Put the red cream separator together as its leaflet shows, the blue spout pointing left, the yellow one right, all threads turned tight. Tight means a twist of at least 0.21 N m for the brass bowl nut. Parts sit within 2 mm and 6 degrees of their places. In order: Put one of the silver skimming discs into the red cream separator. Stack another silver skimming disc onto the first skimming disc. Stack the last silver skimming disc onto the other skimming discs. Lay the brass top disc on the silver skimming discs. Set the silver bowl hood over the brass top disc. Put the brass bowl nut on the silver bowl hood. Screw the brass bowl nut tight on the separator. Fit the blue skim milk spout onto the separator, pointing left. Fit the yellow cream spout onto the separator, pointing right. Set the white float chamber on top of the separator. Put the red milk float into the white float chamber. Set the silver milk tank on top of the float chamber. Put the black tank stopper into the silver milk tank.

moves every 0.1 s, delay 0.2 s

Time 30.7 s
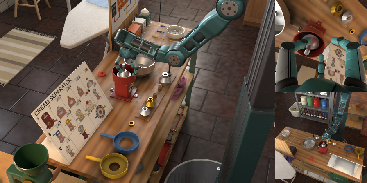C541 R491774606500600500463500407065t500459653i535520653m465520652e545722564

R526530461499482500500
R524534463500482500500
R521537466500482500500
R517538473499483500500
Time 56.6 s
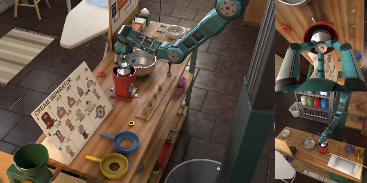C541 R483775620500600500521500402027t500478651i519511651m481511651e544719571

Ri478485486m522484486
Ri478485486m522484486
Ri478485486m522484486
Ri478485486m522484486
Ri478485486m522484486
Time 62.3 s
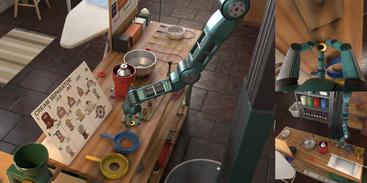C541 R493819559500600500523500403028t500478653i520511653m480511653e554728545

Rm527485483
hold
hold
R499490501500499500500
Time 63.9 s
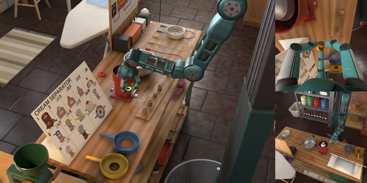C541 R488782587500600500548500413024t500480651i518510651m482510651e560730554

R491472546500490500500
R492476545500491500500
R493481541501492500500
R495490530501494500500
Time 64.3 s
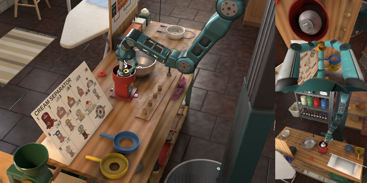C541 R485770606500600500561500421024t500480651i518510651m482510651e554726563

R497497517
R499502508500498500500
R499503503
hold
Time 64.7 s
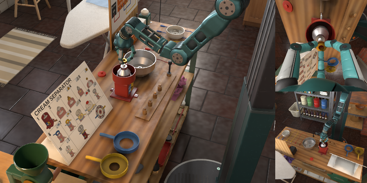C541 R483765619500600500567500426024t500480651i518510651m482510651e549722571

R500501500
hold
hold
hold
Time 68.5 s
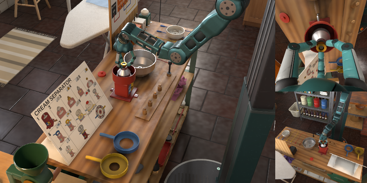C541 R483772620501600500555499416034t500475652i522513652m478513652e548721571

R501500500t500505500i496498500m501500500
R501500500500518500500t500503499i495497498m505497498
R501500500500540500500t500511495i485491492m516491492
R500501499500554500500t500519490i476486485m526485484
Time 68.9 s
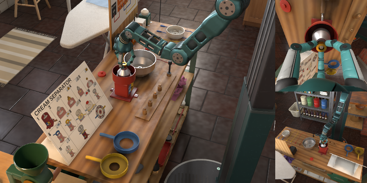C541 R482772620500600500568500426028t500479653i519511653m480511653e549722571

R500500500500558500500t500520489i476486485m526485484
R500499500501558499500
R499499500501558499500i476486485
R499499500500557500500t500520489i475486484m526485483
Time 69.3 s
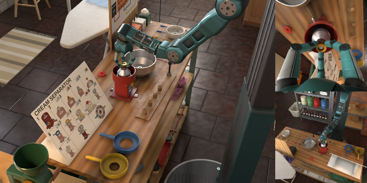C541 R483772620500600499506499400024t500480652i517510652m482511652e542718571

R499499500500555500500t500518491i477487486m524486485
R499499500500539500500t500508497i489494495m511493495
R499498501500519500500t500499500i500500501m500500501
R499499501500506500500t500499500i501500500m499501500
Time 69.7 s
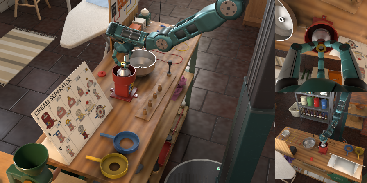C541 R483772620500600500432500427024t500481652i517510652m482511652e529704577

Rt500499500i501501500m498501500
R500500501500485500500t500498499i501501499m498501499
R500500501499463500500t500497499i502501499m497502499
R500501500499449500500t500497500i502501499
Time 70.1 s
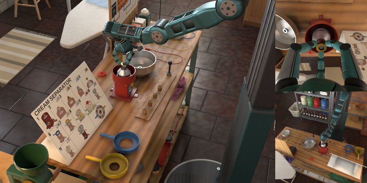C541 R483772620500600500420501440028t500478652i520511653m480512653e525699579

R501500499500444500500i502501499m498501500
R501500499500442501500
R501500499500442501500t500499500i501501500
R500500500500442500500t500498500
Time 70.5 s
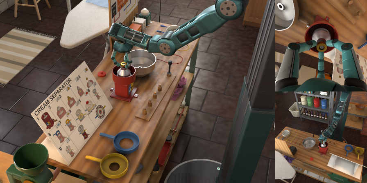C541 R482772620501600499471500404034t500475652i522513652m477513652e536713573

R500501500500443500500t500499500i502501501
R500501501500457501500t500504501i497498501m504498501
R501500501500478501500t500507501i492495501m508495501
Rt500502499i497498499m503498499
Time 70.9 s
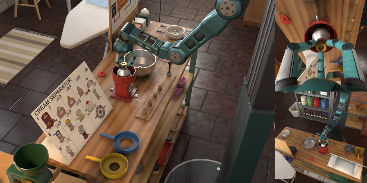C541 R483772620501600500552499415036t500474652i523513652m477513652e547721571

R501501500500499500500t500510496i487492494m513492494
R500501500500514500500t500514493i483490490m519489489
R500500500500536500500m518490490
R500500500500552500500t500514493i483490490m519489489
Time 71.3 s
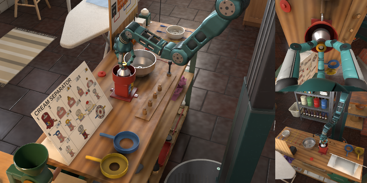C541 R483772620500600500568500427027t500478652i519511652m481511652e549722571

R500499500500557500500t500515493i481489489m521488488
R500499500501558500500t500517492i478488487m523487486
R500499500501558500500t500519490i476486484m526485483
R499499500500557500500t500520489i475485483m527484482
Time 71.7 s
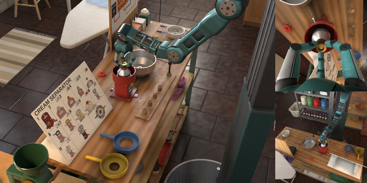C541 R483772620500600499511499401024t500480651i517510651m482511652e543718571

R499499501500556500500
R499499500500544500500t500510495i486492493m514492492
R499498500500523499500t500500501i499500500m500500501
R499499501500507500500t500499500i501500500m499501500
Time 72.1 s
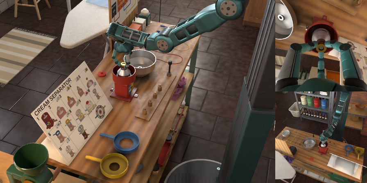C541 R483772620500600500434500425023t500481651i517510651m482510651e529705577

R500499501500502500500t500499500i501501500m499501500
R500500500500489500500t500498499i501501499m498501499
R499500500499467500500t500497500i501501500m498501500
R500501500499451500500i501501499m498501500
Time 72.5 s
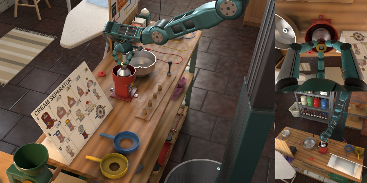C541 R483772620500600501420501440028t500479652i520511652m480511652e525699579

R501500500500445500500t500499500
R501500499500443501500
R501501499500442500500t500499500
R501501500500442500500t500498500i501501501m499501500
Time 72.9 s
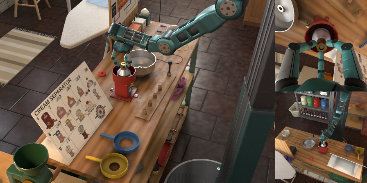C541 R482772620501600500468500405032t500476652i521512651m478512652e535712573

R500501501500442500500t500498501
R500500501500453501500t500503501i499499502m503498501
R500500500500474501500t500508501i493496501
R500500500500491501500t500504500i497498500
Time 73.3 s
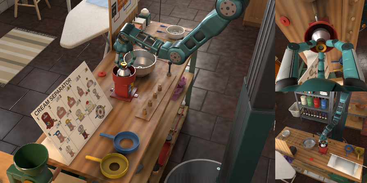C541 R483772620501600500549499413035t500474652i522513652m478513652e547721571

R501501500500498500500t500505500i495497500m505497500
R501501500499510500500t500504498i495497497m506496497
R501500500499532500500t500512495i485491493m516491492
R500501499500549500500t500515493i482489490m519489489
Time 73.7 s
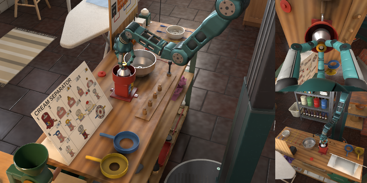C541 R483772620500600501568500427028t500479653i519511653m480512653e550722571

R500500499501557499500
R500500500501558500500t500516493i481489490m520489489
R500500500500558500500t500517491i480488488m521487487
R499499500500557500500t500518491i479488487m522487487
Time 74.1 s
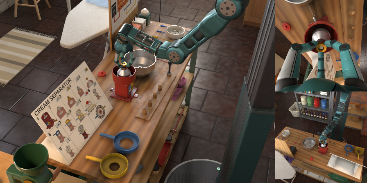C541 R483772620500600500515500401024t500480652i518510652m482511652e543719571

R499499500500556499500
R499499500500547499500m522487487
R499499500500526500500i478487487
R499499501500509500500
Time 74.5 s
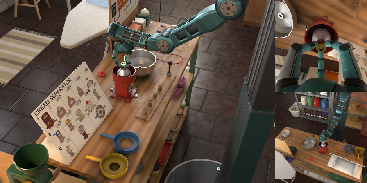C541 R483772620500600500437500422024t500481652i518510652m482511652e530706576

hold
hold
hold
hold
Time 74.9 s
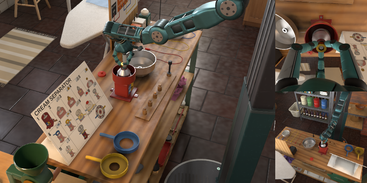C541 R483772620501600500421501439024t500481652i518510652m482511652e525699579

R500499501t500515492i481489489m519488489
R500499501500501501500t500506497i492495496m508495496
Rt500499500i500500501m499500500
R500499501500498500500t500499500i501500500
R500499501500479500500t500499500i501501500m499501500
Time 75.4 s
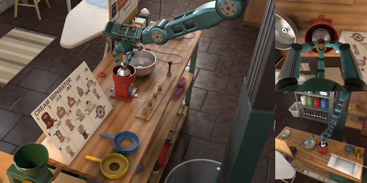C541 R483772620500600500421500439024t500480652i518510652m482511652e526700579

R500500500500459500500t500498500i501501499m498501500
R501501499500447500500t500495500i502501499m496502500
R501501499500443500500t500494500i503502499m496502500
R501501499500442500500t500496500
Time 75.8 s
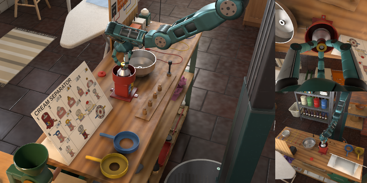C541 R483772620500600499441500419030t500478652i521512653m480512652e530707576

R501500499500442500500i502501500
R500500500500442501500
R500500501500445501500t500502500i499499500m502499500
R500500501500463501500t500508500i494497500m507496500
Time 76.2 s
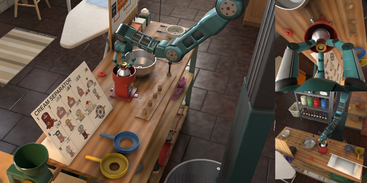C541 R483772619501600499519499402038t500473652i524514652m476514653e543719571

R500500500500484500500t500504500i497498500m503498500
R501501499500496500500t500508497i489494496m511494495
R501501500500501500500t500501500i498499500m501500500
R501501500500520500500i501500500m501500500
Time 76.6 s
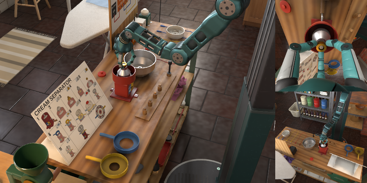C541 R483772620500600500567500426029t500478652i520512652m480512653e549722571

R501500500500542500500t500509497i490494496m511493495
R500500500500555500500t500518491i479488488m523487487
R500500501500558500500t500524487i473485483m529483481
R500499501501558500500i475486484m528484482
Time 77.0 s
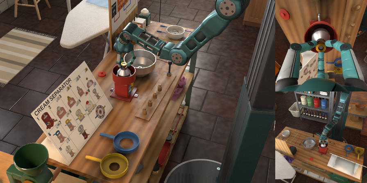C541 R483772620500600500545500410027t500478653i518511651m481511652e547721570

R500499500501558500500
R499499501500557500500t500521489
R499499501500554500500t500518491i479488487m524486486
R500498501500537499500t500508496i491494495m510494495
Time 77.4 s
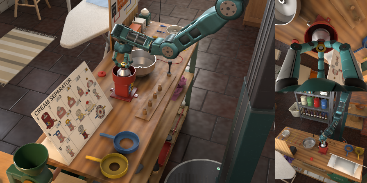C541 R483772619500600500463500407024t500480652i517510651m482510652e535712573

R500498501500517499500t500499500i500500501m499500500
R500499502500505500500i501500500
R500499501500500501500t500498500i501501500m499501500
R500500501499483501500t500498500i501501499m499501500
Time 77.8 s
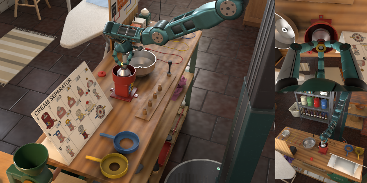C541 R483772619501600500421501439026t500479652i518510651m481511652e526700579

R500500500499461500500t500497500i501501499m498501500
R500501500500448500500
R500500499500443500500
R500500499500442500500
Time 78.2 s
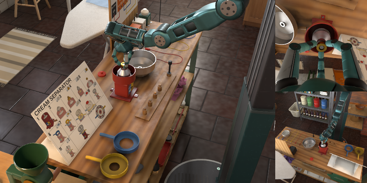C541 R483772620500600499438500422031t500476652i521512652m479512652e530706576

R501500499500442501500t500499500i501500500m499501500
R501501500500443501500i502501501
R501501501500443500500m501500500
R500500501500459500500t500504500i496498501m504498500
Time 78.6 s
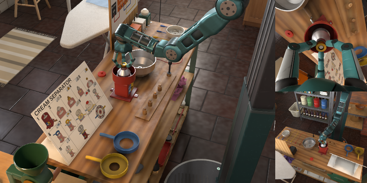C541 R483772619501600499515499401033t500475652i521512651m478513652e543718571

R500500501500480501500t500504501
Ri497498500m504498500
Rt500504500i496498500m500500499
R500500499500516500500t500502499i498499499m503498499
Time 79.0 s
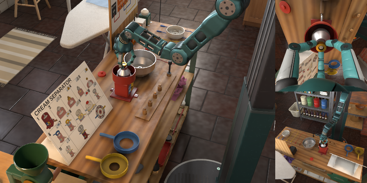C541 R483772620501600500567500426029t500477652i520511652m480512653e549722571

R500500499500538500500t500510495i487492493m514492493
R500500499500553500500t500518491i478487487m524486487
R500500500500557500500t500523488i473485482m528484482
R500499500501558500500m528484482
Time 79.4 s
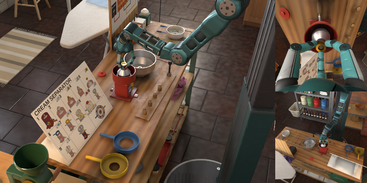C541 R483772620500600500548500412026t500478652i518510652m481511652e547721570

R500499501501558500500
R499499501500557500500
R499499501500556500500t500521489i475485484m526485483
R500499501500542499500t500510496i487493494m513492494
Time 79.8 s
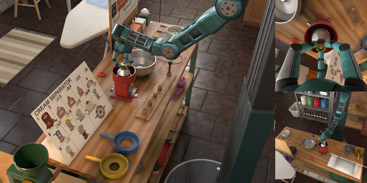C541 R483772619500600500467500405023t500480652i517510651m482510652e536713573

R500498501500521499500t500499500i499500500m500500501
R500499501500507500500i501500500m499500500
Rt500498500i501501500m499501500
R500500501499487501500t500498499i501501499m499501499
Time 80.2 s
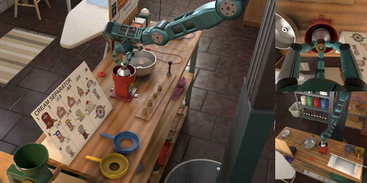C541 R483772619501600500421501439025t500479652i518510652m481511652e526700579

R500500501499465500500t500497499i502501499m498501499
R500501500500449500500t500497500m497501500
R500500499500444500500i501501499m498501500
R500500499500442500500
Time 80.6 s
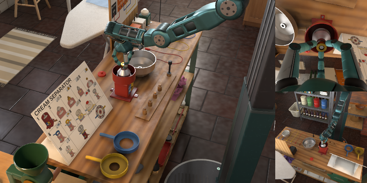C541 R483772620500600500435500424031t500476651i521512652m480512652e529705577

R501500499500442500500i501501500
R501500500500443500500t500499500i501501501m499501500
R501500500500442501500i502501501
R500500501500454501500t500504500i498499501m503498500
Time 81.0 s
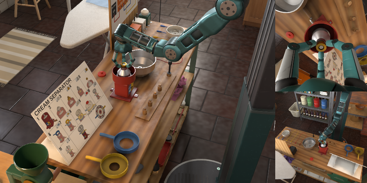C541 R483772619501600500511499401034t500474652i522513651m478513652e542718571

R500501501500476501500t500507501i492496501
Rt500504501
R501501499500498500500t500504500i496498500m504498500
R500500499500511500500t500504498i495497497m505497498
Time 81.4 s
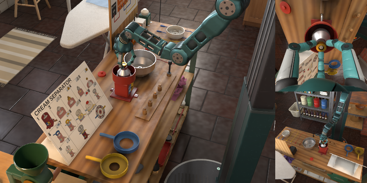C541 R483772620500600500567500426031t500477652i521512652m479512652e549722571

R500501499499534500500t500513494i485491491m515491493
R500501499499551500500t500519490i477487486m522487487
R500500499500558500500t500519490i477487486m522487487
R500499500501559499500t500521489i475486484m524486485
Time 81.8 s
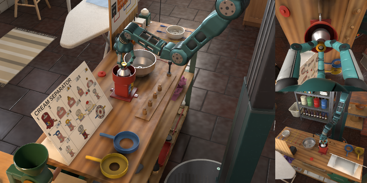C541 R483772620500600500551500414025t500479652i518510652m481511652e548721571

R499499500501558499500t500521489i475485483m525485484
R499499500501557499500t500521489i474485483
R499499500500556500500m525485484
R499499501500546500500m525485484
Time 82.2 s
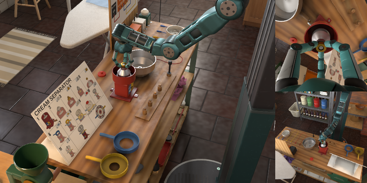C541 R483772620500600500471500404024t500480652i517510652m482511651e537713573

R499499501500525499500t500522489m525485484
hold
R500498501
hold
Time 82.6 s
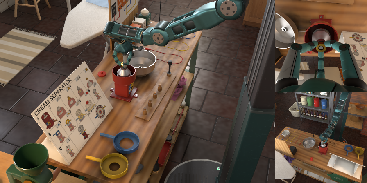C541 R483772619500600500421500438023t500480652i517510652m482510651e526700579

hold
hold
R500499501500501500500t500512495i485491492m514491493
Rt500501500i498499500m502499500
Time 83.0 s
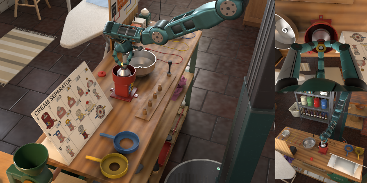C541 R483772619501600500421500439023t500481652i517510652m482511651e526700579

R500499501500501501500t500499500i501500500m499500500
R500499501500498501500t500499500i501501500m499501500
R500500501500479500500t500498499i501501499m498501499
R500501500500458500500t500498499i501501499
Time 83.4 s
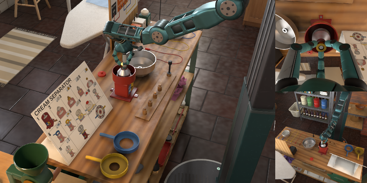C541 R483772620500600500420500440027t500479653i519511653m480511652e526700579

R500501498500446500500t500496500i501501499m497501500
R501500498500443500500t500497500i501501499m499501500
R501500499500443500500i502501499
R502500501500443500500t500498500i502501500m499501500
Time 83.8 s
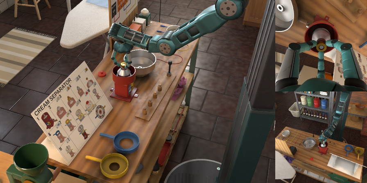C541 R482772620500600500468500405032t500476652i521512652m479512652e534711574

R501500501500442500500m498501501
R500501500500444500500t500501501i500500501m500500501
R500500500500463501500t500507501i495497501m506497501
R500500501500484501500t500501500i498499500m502499500
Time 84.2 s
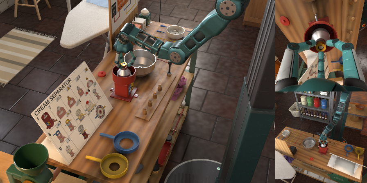C541 R483772620501600500548499413036t500473652i523513652m477513652e546720571

Rt500509496i488493495m512493495
R501501500500501500500t500504500i497498500m501500500
R501500500500520500500i501501500
R501500499500542500500t500505498i492495497m509495496
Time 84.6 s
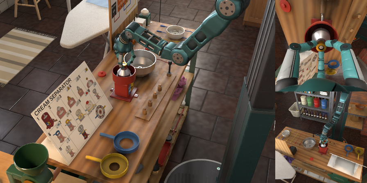C541 R483772620500600500568500426026t500478651i519511651m481511652e549722571

R500501499500555500500t500514492i481489489m521488488
R500501500500558499500t500520488i475485484m527484482
R500500500500558499500t500521489
R500499500501558500500t500520489i475486484m527484482
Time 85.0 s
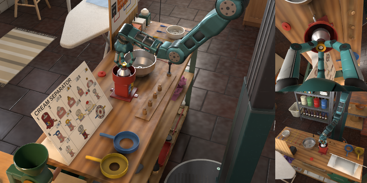C541 R483772619500600499515500401024t500479652i517510651m482511652e545720571

R500499501501557500500
R500499501500554500500t500517491i478488487m523487486
R500498501500538500500t500507497i490495495m510494495
R500498501500518499500t500499500i500500501m500500501
